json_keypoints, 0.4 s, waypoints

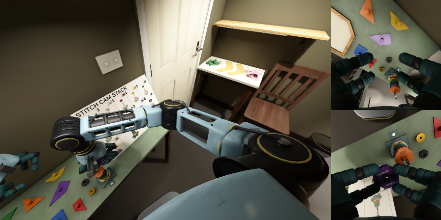R 383 97 135, 0 -1 -100, 3 100 -1, 18, tips 19 -17 107, 19 18 108, -19 18 108, -19 -17 108. L 441 321 174, 0 0 -100, 85 -53 0, 36, tips 19 26 111, 19 -26 110, -19 -26 110, -19 26 111. Base. Camera 122 -39 612, 58 -35 -74, -52 -85 0
{"right": {"points": [384.0, 98.1, 254.6, 382.9, 77.8, 134.7, 384.1, 116.3, 134.4], "thumb": [18.6, -16.9, 107.4], "index": [18.6, 17.8, 107.5], "middle": [-18.6, 18.1, 107.5], "ring": [-18.6, -17.2, 107.5]}, "left": {"points": [440.3, 321.7, 293.7, 464.2, 306.6, 173.8, 417.0, 336.3, 173.6], "thumb": [18.6, 26.1, 110.5], "index": [18.6, -25.9, 110.2], "middle": [-18.6, -25.8, 110.1], "ring": [-18.6, 26.3, 110.6]}, "base": [0.0, 0.0, 0.000]}

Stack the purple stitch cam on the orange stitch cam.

{"right": {"points": [372.0, 137.7, 249.7, 370.9, 126.6, 129.7, 374.1, 150.0, 129.8], "thumb": [18.6, -8.5, 101.7], "index": [18.6, 4.8, 98.3], "middle": [-18.6, 3.7, 97.5], "ring": [-18.6, -3.7, 98.1]}, "left": {"points": [440.3, 321.4, 293.6, 464.1, 306.3, 173.7, 417.1, 335.9, 173.5], "thumb": [18.6, 25.9, 110.0], "index": [18.6, -25.5, 110.2], "middle": [-18.6, -25.5, 110.2], "ring": [-18.6, 25.9, 110.6]}, "base": [0.2, -0.1, 0.000]}
